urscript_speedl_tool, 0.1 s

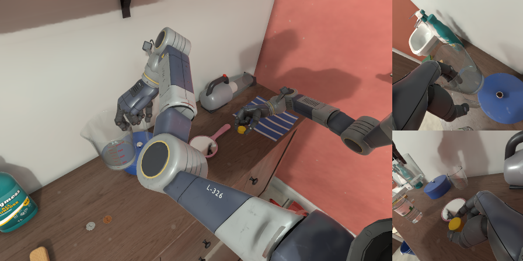R 217 612 637, -46 42 -79, -86 0 50, 14, tips 16 25 125, 15 64 125, 7 45 62, -10 43 56, -22 41 51. L -134 462 488, 5 100 2, 87 -5 49, 42, tips 15 -18 124, 24 -75 125, 7 -75 125, -10 -42 56, -22 -42 50. Camera 696, 5 70 71, 100 -7 0

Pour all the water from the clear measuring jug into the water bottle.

speedl(in_tool([0.000, 0.000, 0.000, 0.00, 0.00, 0.00]), a=5) # right
rq_move(254) # right
set_thumb([0.000, 0.000, 0.000]) # right
set_index([0.000, 0.000, 0.000]) # right
set_middle([0.000, 0.000, 0.000]) # right
set_ring([0.000, 0.000, 0.000]) # right
set_little([0.000, 0.000, 0.000]) # right
speedl(in_tool([-0.003, 0.212, -0.007, -0.29, -0.03, -0.04]), a=5) # left
rq_move(182) # left
set_thumb([0.000, 0.000, 0.000]) # left
set_index([0.000, 0.000, 0.000]) # left
set_middle([0.000, 0.000, 0.000]) # left
set_ring([0.000, 0.000, 0.000]) # left
set_little([0.000, 0.000, 0.000]) # left
